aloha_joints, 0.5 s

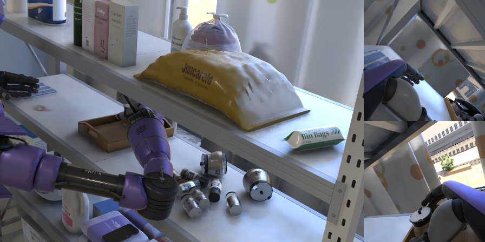R joints 77 43 -76 108 47 -26 99, 831 -2 79, 6 89 -46, 99 1 16, 113, tips 27 13 218, 41 152 219, 11 152 219, -18 70 115, -37 68 104. L joints -17 22 48 141 90 -58 52, 519 453 90, 44 -90 -9, -90 -43 -5, 168, tips 26 19 216, 37 -182 218, 7 -183 219, -22 -184 213, -49 -181 180. Torso joints 482. Camera -458 -1663 948, 64 66 -39, 74 -66 9
[-0.299, 0.376, 0.832, 2.466, 1.572, -1.010, 0.915, 1.00, 0.026, 0.019, 0.216, 0.037, -0.182, 0.218, 0.007, -0.183, 0.219, -0.022, -0.184, 0.213, -0.049, -0.181, 0.180, 1.350, 0.756, -1.323, 1.882, 0.829, -0.462, 1.732, 0.67, 0.027, 0.013, 0.218, 0.041, 0.152, 0.219, 0.011, 0.152, 0.219, -0.018, 0.070, 0.115, -0.037, 0.068, 0.104, 0.482]

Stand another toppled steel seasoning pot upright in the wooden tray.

[-0.298, 0.377, 0.832, 2.466, 1.573, -1.010, 0.915, 1.00, 0.026, 0.018, 0.216, 0.037, -0.182, 0.218, 0.007, -0.183, 0.219, -0.022, -0.184, 0.213, -0.049, -0.181, 0.180, 1.516, 0.927, -1.411, 1.956, 0.992, -0.471, 1.576, 0.67, 0.027, 0.013, 0.218, 0.041, 0.152, 0.219, 0.011, 0.152, 0.219, -0.018, 0.071, 0.115, -0.037, 0.069, 0.103, 0.481]
